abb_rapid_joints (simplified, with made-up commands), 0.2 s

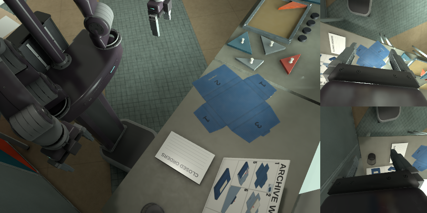R joints 24 1 -3 132 0 50 -24, 298 -297 432, 0 0 -100, 0 100 0, 94. L joints 23 -8 9 125 0 54 -23, 293 290 442, 0 0 -100, 0 100 0, 94. Torso joints 938. Base. Camera 664 -326 1029, -30 39 -87, 89 44 -11
T_ROB_R: MoveAbsJ [24.4,1.0,-3.1,131.7,0.0,50.4,-24.5], v10, fine, tool0;
T_ROB_R: g_MoveTo 94.0;
T_ROB_L: MoveAbsJ [23.4,-7.7,8.7,125.4,0.0,53.6,-23.3], v10, fine, tool0;
T_ROB_L: g_MoveTo 94.0;
Set_torso [937.8];
Set_base [0.0,0.0,0.0];

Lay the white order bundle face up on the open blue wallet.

T_ROB_R: MoveAbsJ [24.3,1.1,-3.1,131.6,0.0,50.5,-24.3], v300, fine, tool0;
T_ROB_L: MoveAbsJ [23.3,-7.6,8.7,125.2,0.0,53.7,-23.3], v300, fine, tool0;
Set_base [46.5,33.4,-0.9];
